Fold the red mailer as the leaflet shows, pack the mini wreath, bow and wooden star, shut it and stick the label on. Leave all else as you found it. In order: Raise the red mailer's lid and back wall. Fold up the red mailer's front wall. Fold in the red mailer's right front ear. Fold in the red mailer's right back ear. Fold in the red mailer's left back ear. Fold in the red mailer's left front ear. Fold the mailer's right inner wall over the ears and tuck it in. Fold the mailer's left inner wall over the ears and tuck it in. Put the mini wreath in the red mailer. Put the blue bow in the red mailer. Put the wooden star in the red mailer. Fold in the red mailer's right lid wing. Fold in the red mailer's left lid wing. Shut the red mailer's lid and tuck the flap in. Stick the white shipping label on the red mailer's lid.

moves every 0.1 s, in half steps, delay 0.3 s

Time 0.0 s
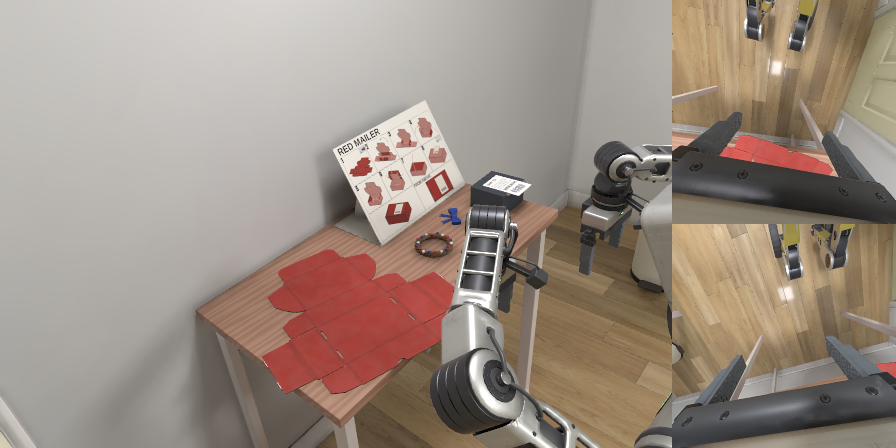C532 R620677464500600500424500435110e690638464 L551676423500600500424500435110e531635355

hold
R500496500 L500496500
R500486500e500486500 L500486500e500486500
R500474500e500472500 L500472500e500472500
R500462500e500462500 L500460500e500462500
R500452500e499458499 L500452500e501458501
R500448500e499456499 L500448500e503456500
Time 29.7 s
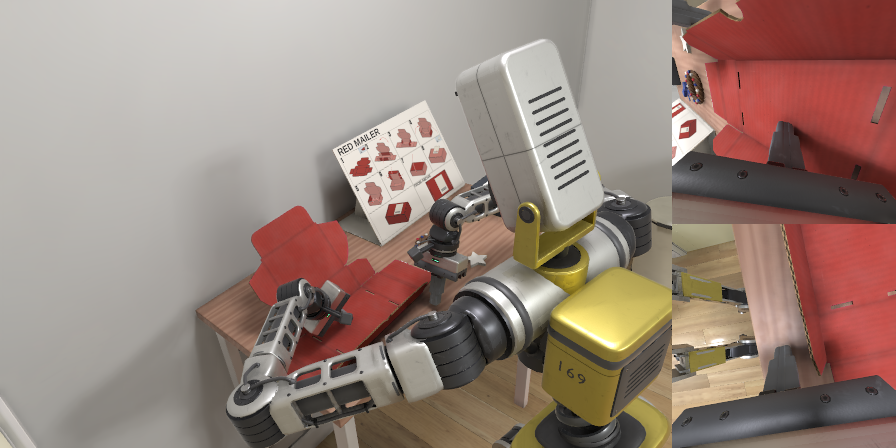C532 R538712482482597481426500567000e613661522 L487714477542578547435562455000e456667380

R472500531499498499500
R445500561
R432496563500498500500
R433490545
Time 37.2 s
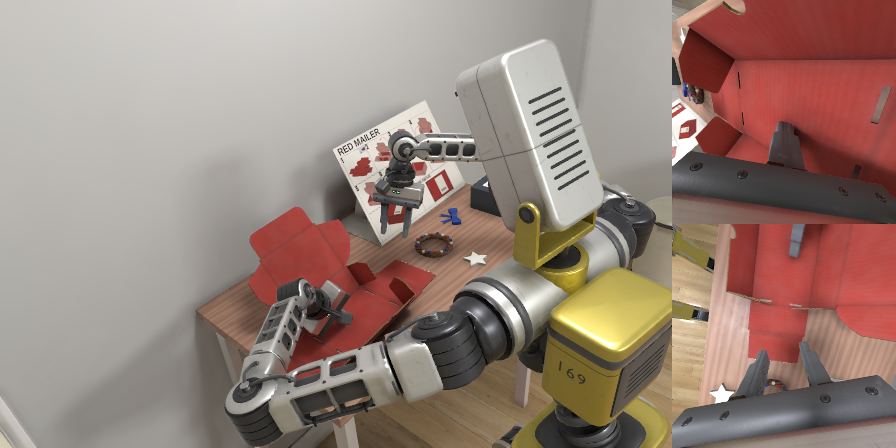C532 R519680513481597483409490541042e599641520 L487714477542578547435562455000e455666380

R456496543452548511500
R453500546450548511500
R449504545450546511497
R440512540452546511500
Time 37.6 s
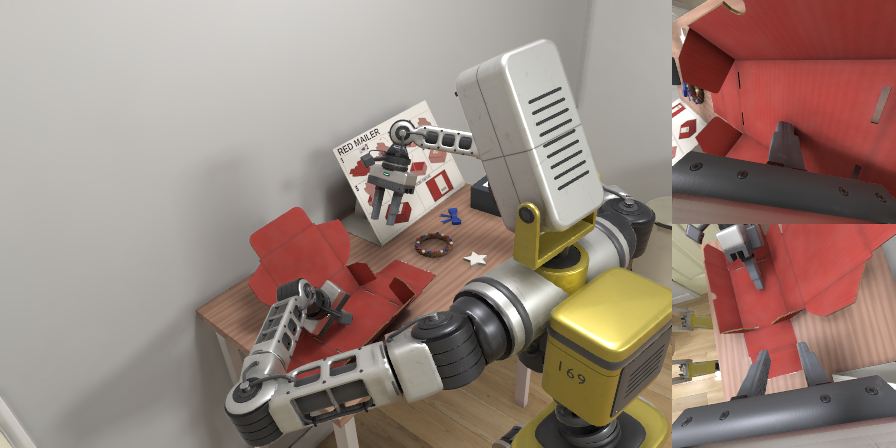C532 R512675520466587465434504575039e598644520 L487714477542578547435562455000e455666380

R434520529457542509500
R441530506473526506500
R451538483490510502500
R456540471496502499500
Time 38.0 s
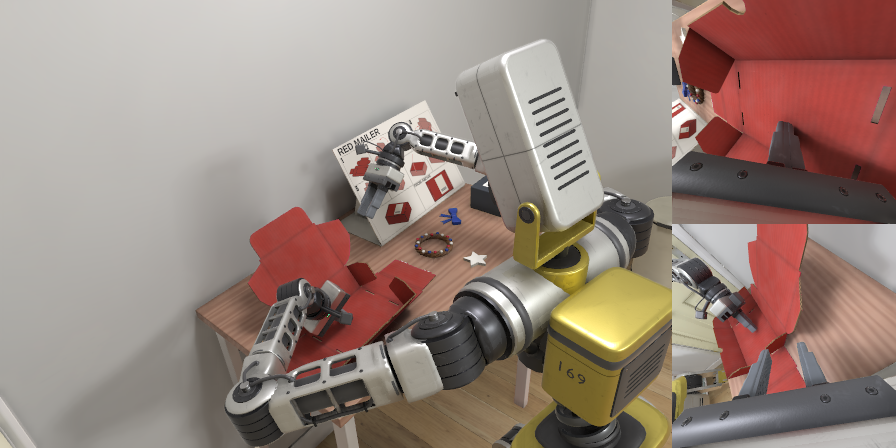C532 R501676529445568451461531587036e591650518 L487714477542578547435562455000e455666380

R457542470496500496494
R465534476492500490500
R479522481491500486470
R498504485494500492500
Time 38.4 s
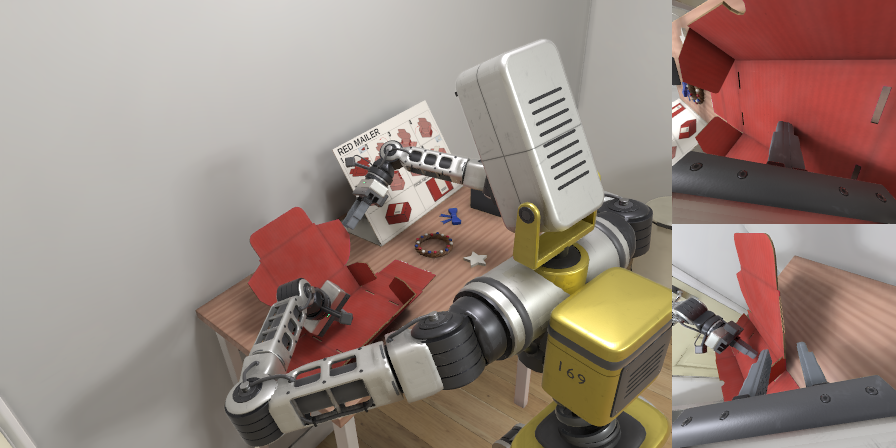C532 R490683527438560450471542586036e583655514 L487714477542578547435562455000e455666380

R516494485501500499500
R529490477516492506500
R538492470529480513500
R546496466542458513500
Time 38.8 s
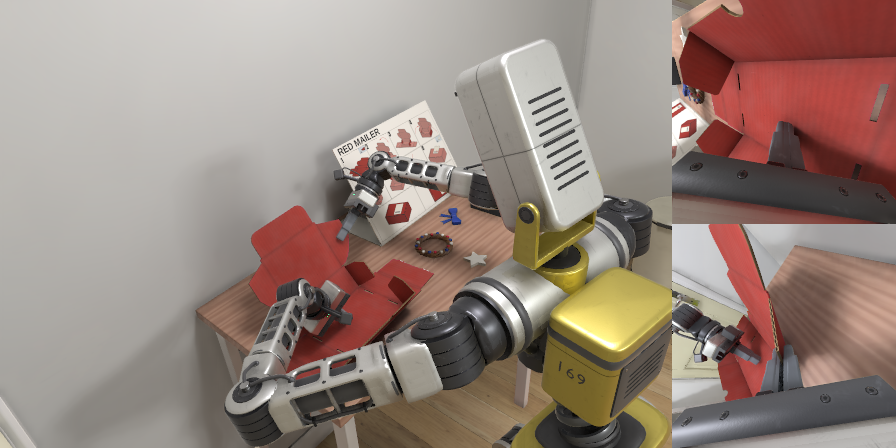C532 R485687522441561446474549583002e575655509 L487714478542577547436562455000e455666380

R549504469549442509500
R539510478550438499500
R525512487545442492500
R515512492543446488500
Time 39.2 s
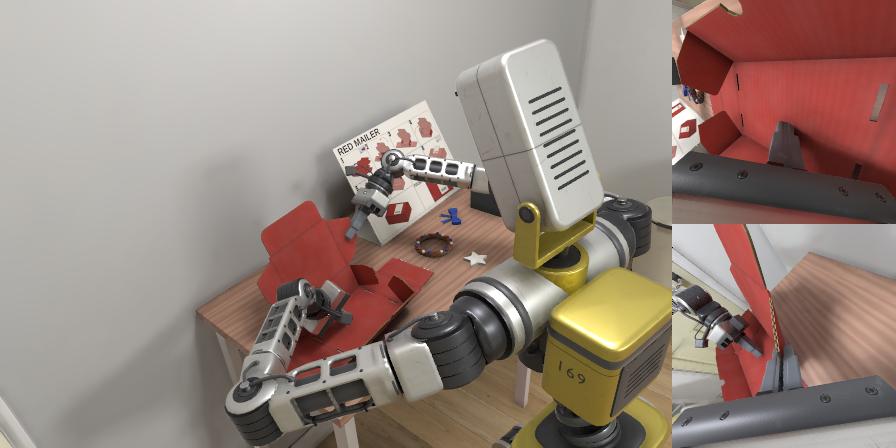C532 R491683517438560449460532586003e591658517 L487714478542578547435562455000e455666380

R514514494543448488500
R508514497547440486500
R501516501549438485500
R497514503532472480500
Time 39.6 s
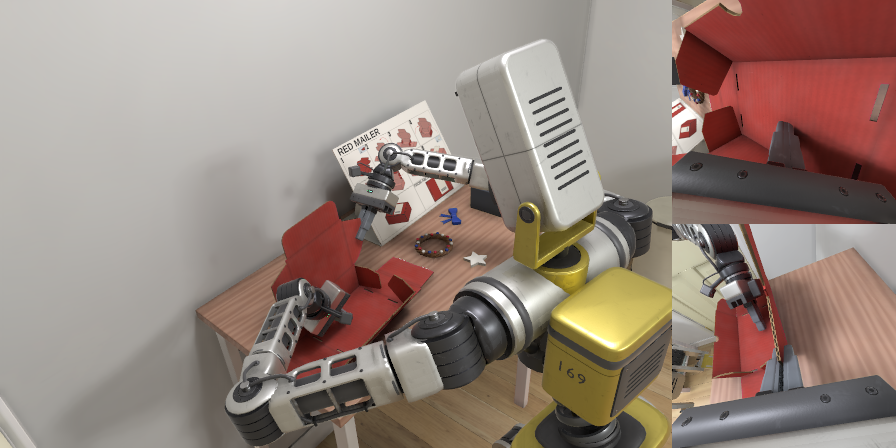C532 R497683513454569444429508569002e587655516 L487714478542578547435562455000e455666380

R497514506510516477500
R497516506495548476500
R496514504489560477528
R493510502488554478500e536500519
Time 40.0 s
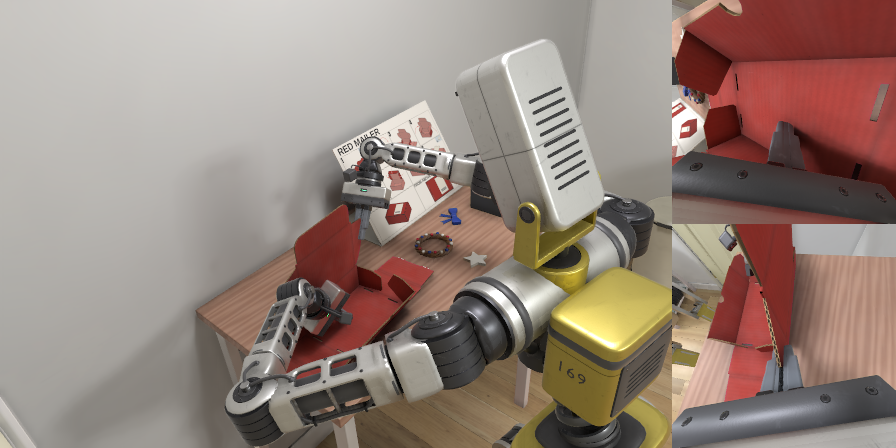C532 R497682513472580446409497542002e575648509 L487714478542577548435562456000e455666380

R493500505489544482517e526490513
R509476514495548485500e547482523
R526454518502556486500
R540440515507548493500
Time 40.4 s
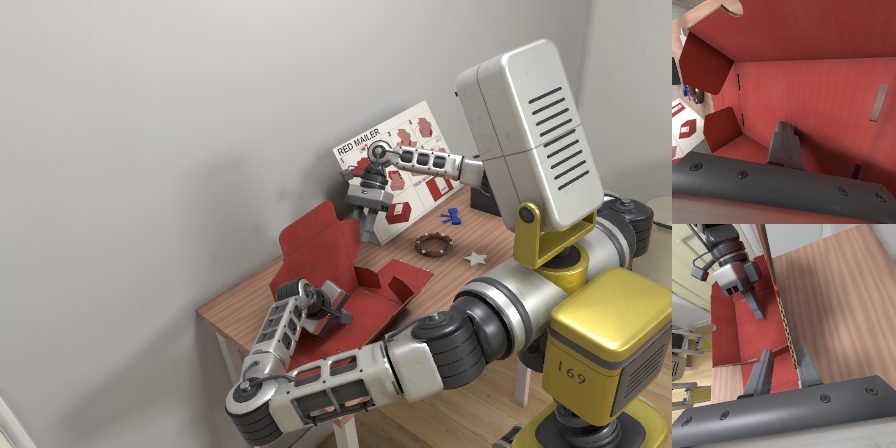C532 R496684514462577449432514572030e583651514 L487714478542578547435562455000e455666380

R546444506508530500505
R537472501519492503500
R528502499529456504504
R522516496530440503500
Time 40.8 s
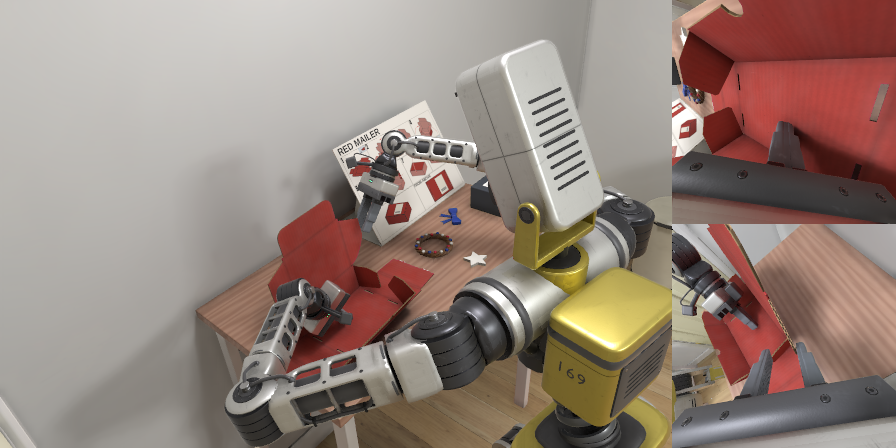C532 R500678516454580462459519589034e596645520 L487714478542577547435562455000e455666380

R521518497531438504505
R523518499533438503500
R523518499533438503505
R521520500531438504500
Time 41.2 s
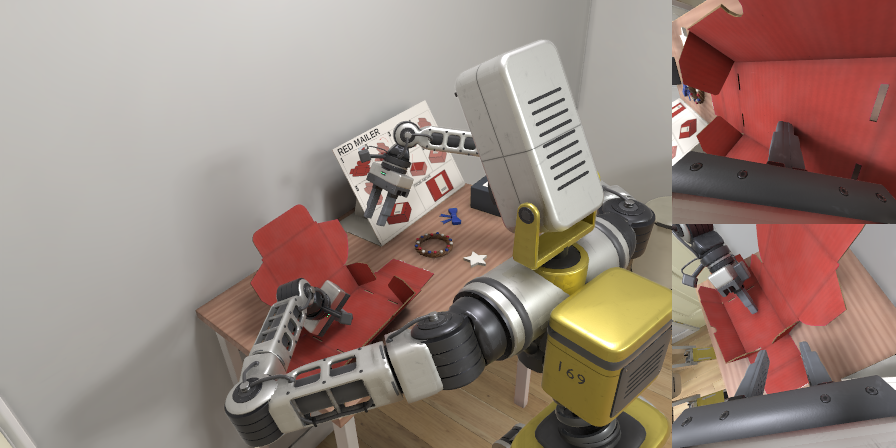C532 R508673516457585469443501582043e601643521 L487714478542577548435562455000e455666380

R521524500530438503505
R520528499530438500500
R518532498530436500507
R518540495528436499500
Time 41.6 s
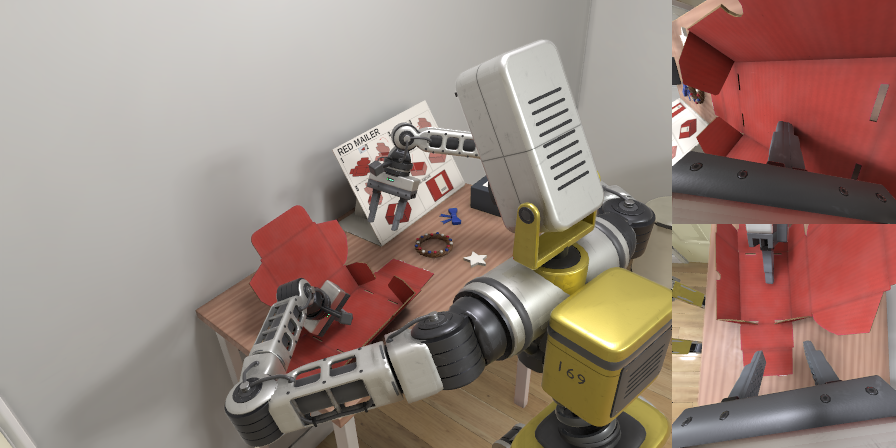C532 R513677515468591474413483546053e600643521 L487714478542577548435562455000e455666380

R517550496527436497508
R514562494524436495500
R511576491524436492510
R508590488522436488500
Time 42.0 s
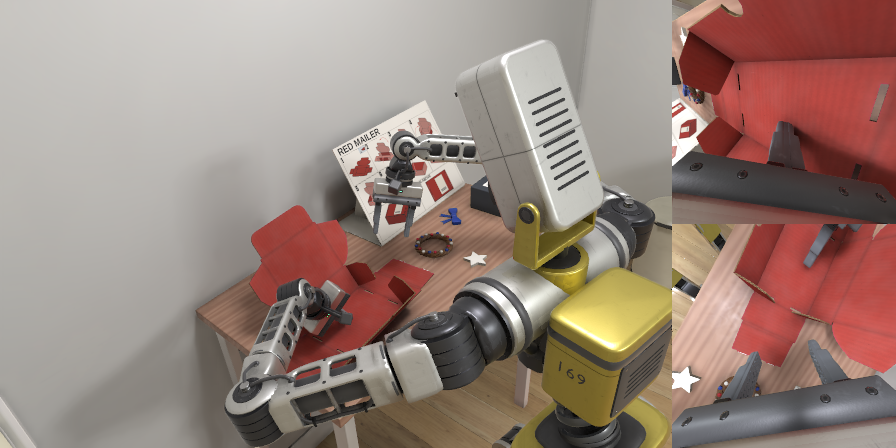C532 R518684515478596482403477497065e600644521 L487714478542577548435562455000e455666380

R506596487519436485505
R505586488516448485500
R502564491512462489500e475512491
R500534497507478495500
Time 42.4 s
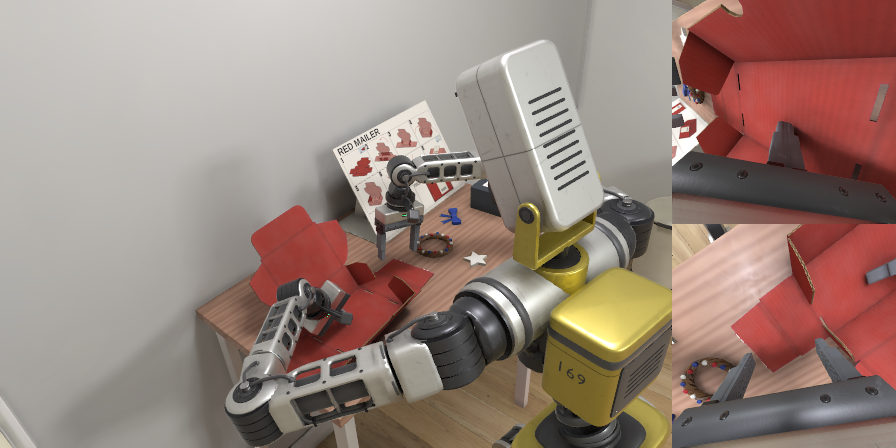C532 R520697513489599491412486454083e597649520 L487714478542578547435562455000e455666380

R500512500
hold
hold
R495510506500500500500
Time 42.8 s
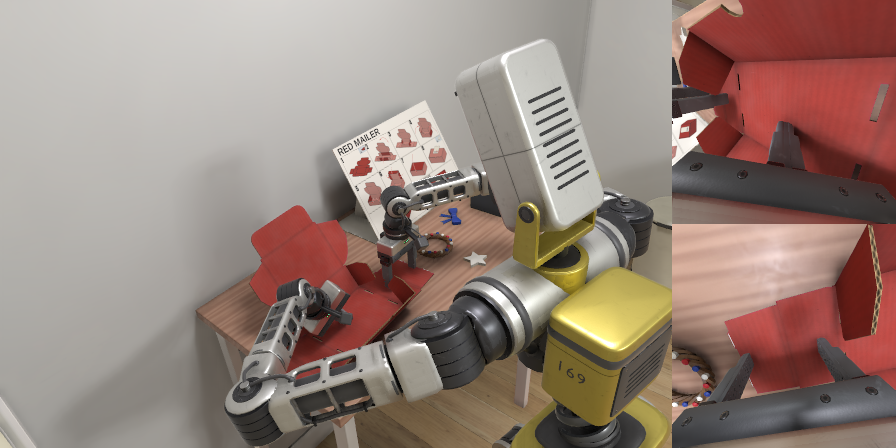C532 R521713510500600500434500425088e593652518 L487714478542577548435562455000e455666380

R492520509500498500500 L507522495
R495528506 L507506495
R497530503 L502486491493500502500
R497534503 L474474466486492504500
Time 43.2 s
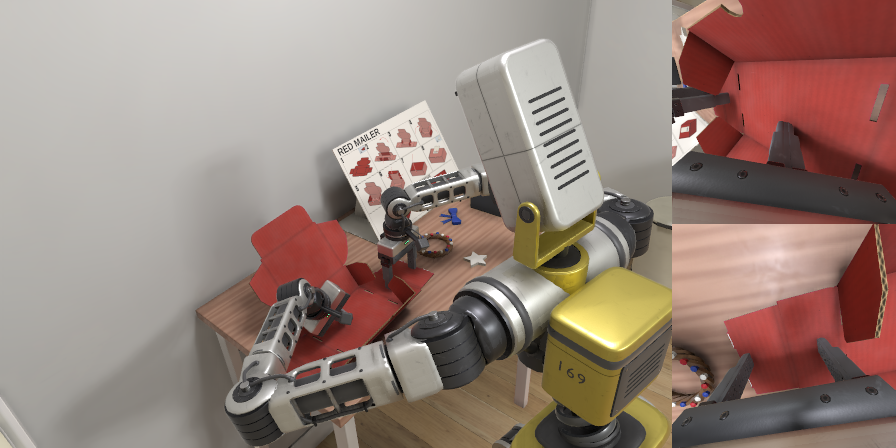C532 R521714511500600500434500425088e593653518 L487714478542577548435562455000e455666380

L438472444479480508500
L423480428478476512500
L420488425480476519500
L418492424481474524500
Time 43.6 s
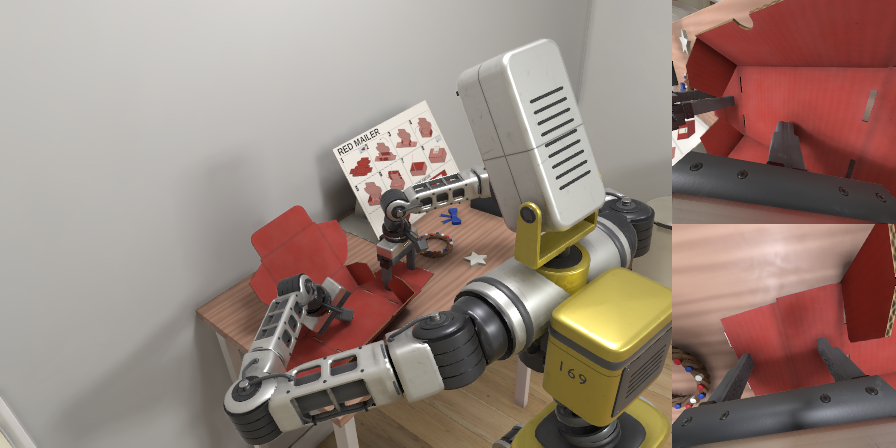C532 R521715511500600500434500425088e592653518 L486711474539581544435559451000e455664379

L414494431486472528500
L401496457496464537500
L390498490507458544500
L395498530516464539500
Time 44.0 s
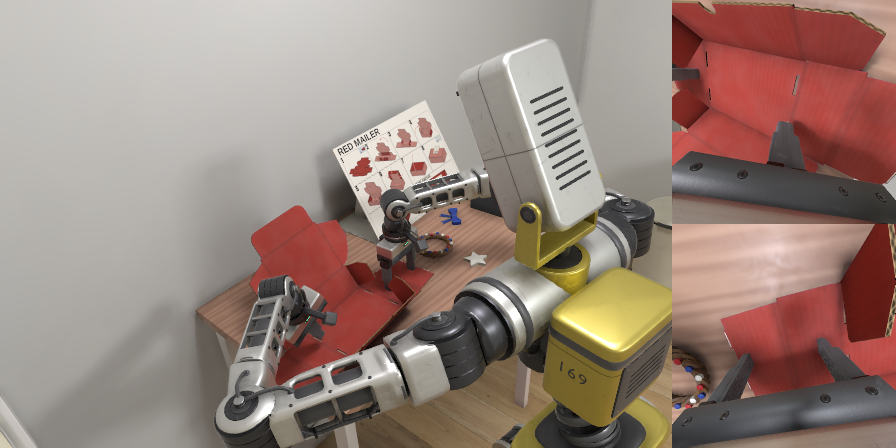C532 R521715511500600500434500425088e592653518 L469707457520590538440542432000e456656365

L413498564520478529500
L455500586515494522500
L499504588508506512500
L540506539494508492500
